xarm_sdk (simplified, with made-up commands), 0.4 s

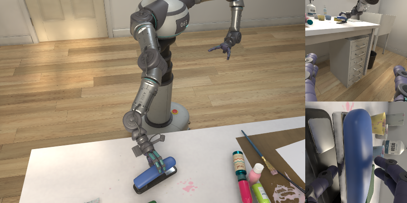R 402 -596 792, 84 -33 -44, 40 -16 90, 42, tips 0 -27 96, 8 26 97, -8 26 97. L 276 99 801, -1 -100 -7, -100 1 1, 83, tips 0 50 96, 8 -49 97, -8 -49 97. Camera 617 -933 1455, -42 59 -69, 81 59 1
right.set_servo_cartesian([402.3, -595.9, 791.8, 115.8, -0.1, 68.5])
right.set_gripper_position(424)
right.move_thumb(0.0, -26.9, 96.0)
right.move_index(7.6, 25.9, 96.7)
right.move_middle(-7.6, 25.9, 96.7)
left.set_servo_cartesian([275.6, 98.9, 801.4, 168.7, -86.0, -79.4])
left.set_gripper_position(850)
left.move_thumb(0.0, 50.0, 96.0)
left.move_index(7.6, -49.4, 96.7)
left.move_middle(-7.6, -49.4, 96.7)

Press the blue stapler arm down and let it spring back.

right.set_servo_cartesian([402.3, -595.9, 791.9, 115.8, -0.1, 68.5])
right.set_gripper_position(152)
right.move_thumb(0.0, -9.9, 93.6)
right.move_index(7.6, 11.6, 95.3)
right.move_middle(-7.6, 11.7, 95.3)
left.set_servo_cartesian([275.5, 99.0, 801.4, 168.8, -86.0, -79.5])
